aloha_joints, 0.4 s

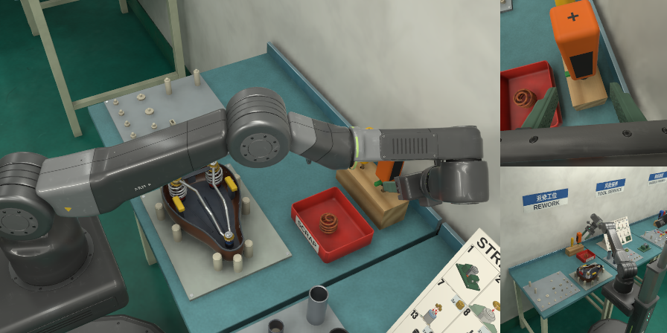R joints 23 79 14 43 96 -101, 780 -193 155, 13 68 -72, 98 -19 0, 66. Torso joints 528. Base. Camera 145 -737 1002, 31 63 -72, 89 -45 -1
[0.402, 1.381, 0.240, 0.755, 1.679, -1.757, 0.60, 0.528, 0.000, 0.000, 0.000]

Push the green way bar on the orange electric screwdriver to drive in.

[0.386, 1.387, 0.260, 0.754, 1.659, -1.772, 0.60, 0.528, 0.000, 0.000, 0.000]
